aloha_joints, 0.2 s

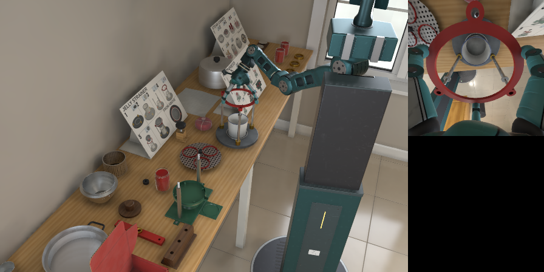R joints -45 46 61 41 -100 104, 410 428 1046, 0 0 -100, 66 -75 0, 148, tips 0 -94 146, 79 46 147, -82 47 145. Torso joints 812. Base. Camera -1335 257 2144, 78 16 -61, 20 -98 0
[-0.782, 0.807, 1.056, 0.710, -1.754, 1.813, 1.00, 0.000, -0.094, 0.146, 0.079, 0.046, 0.147, -0.082, 0.047, 0.145, 0.812, 0.000, 0.000, 0.000]

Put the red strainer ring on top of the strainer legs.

[-0.782, 0.805, 1.049, 0.709, -1.744, 1.808, 1.00, 0.000, -0.076, 0.152, 0.054, 0.027, 0.155, -0.058, 0.028, 0.154, 0.812, 0.000, 0.000, 0.000]
